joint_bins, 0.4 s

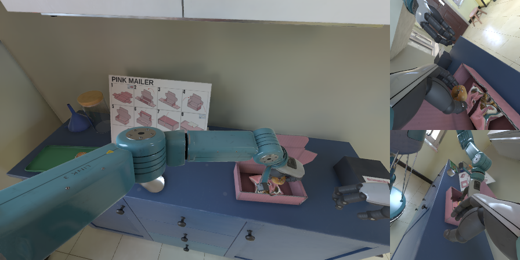R joints -7 77 5 109 113 -62 -64, 380 -357 920, 4 10 -99, 34 93 11, 36, tips 15 21 125, 21 72 125, 4 72 125. L joints 76 -11 -89 65 60 -45 -9, 476 -213 874, 25 -1 -97, -9 99 -3, 42, tips 16 -17 124, 21 -75 125, 4 -75 125. Torso joints 303. Base. Head 10 44. Camera 151 14 1362, 71 13 -69, 18 -98 0

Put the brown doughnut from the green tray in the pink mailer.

126 128 130 128 128 128 128 95 128 128 128 128 128 128 128 128 128 114 123 129 112 121 136 117 74 128 128 128 128 128 128 128 128 128 127 128 128 128 128 128
